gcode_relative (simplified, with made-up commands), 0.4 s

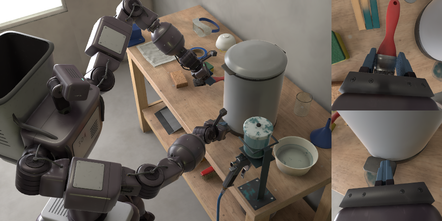R 593 380 68, 32 82 -47, 93 -37 0, 0. L 463 660 94, 55 27 -79, 44 -90 1, 50. Camera 816 -778 1313, -28 66 -69, 94 32 -8

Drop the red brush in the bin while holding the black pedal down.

T1 G91 G1 X-0.1 Y0.0 Z0.0
T2 G91 G1 X-7.0 Y-3.3 Z92.8 A4.2 B-6.5 C-6.5 S39.9
